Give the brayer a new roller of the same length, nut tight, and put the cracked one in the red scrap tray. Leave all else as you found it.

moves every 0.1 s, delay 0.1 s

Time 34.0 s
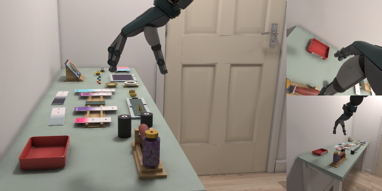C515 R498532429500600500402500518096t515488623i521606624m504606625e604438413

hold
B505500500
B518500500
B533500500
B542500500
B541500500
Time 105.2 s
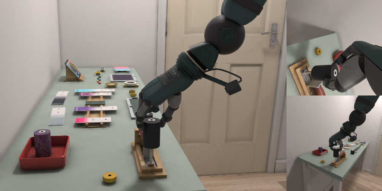C515 R506560411482590540409500458020t514522624i515569625m507545563e587436400

R500518500
R500516500
R500512500
R501509500
hold
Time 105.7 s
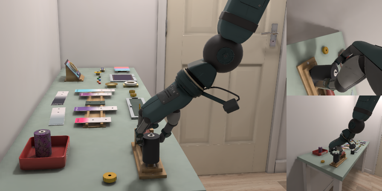C515 R506569411482590540409500458020t514522624i515569625m507545563e581441401

hold
hold
R500500500t501508499i501492499
Rt500499500i500499500
Rt500498500i500502500
Rt500496500i500504500
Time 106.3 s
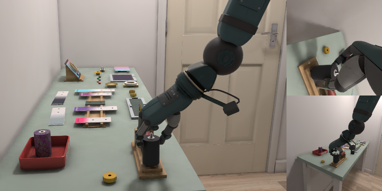C515 R506569411482590540409500458021t514522624i515570625m507545563e580442401

Rt500494500i500507500m500499503
Ri500507500m500499506
Rt501497500
Rt501500500i501502500m499500506
Rm499500505
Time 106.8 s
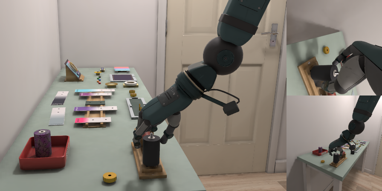C515 R506569411482590540409500458031t514515624i514578625m507544568e580442401

Rm500499505
hold
hold
R500490499
R497478498500499500500
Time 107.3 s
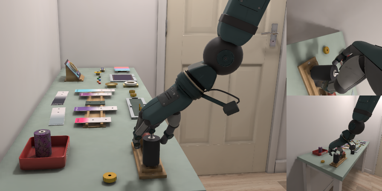C515 R506569411482590540409500458030t515516624i515578625m506543574e580442401

R488469494499499500500
R478470488498499499500
R466488482497499498500
R459510478496500498500
R462526480497500499500
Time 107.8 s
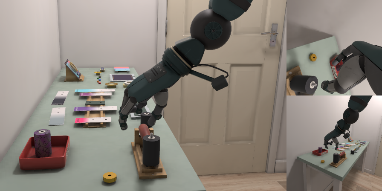C515 R497558406482591538410500457030t515516624i515578625m507543574e584438399

R473532485498500500500
R486528491499500500500
R494521495
R499511497
hold
